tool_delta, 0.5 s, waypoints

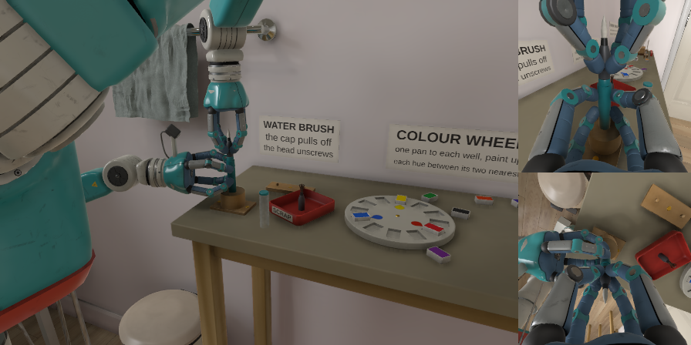R -64 197 686, 0 100 0, 71 0 -70, 7, tips 0 -9 123, 11 0 123, 0 11 123, -10 0 123. L -68 252 685, 100 1 -5, -3 -71 -71, 20, tips 0 16 122, 17 0 122, 0 -17 122, -17 0 122. Base. Camera 1187, -1 35 94, 100 3 0

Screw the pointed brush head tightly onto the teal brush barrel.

R500500500500500421510t500495500i504500500m500504500r495500500 L500499500500500500485t502481489i474506484m509519490r519507490 B500500500
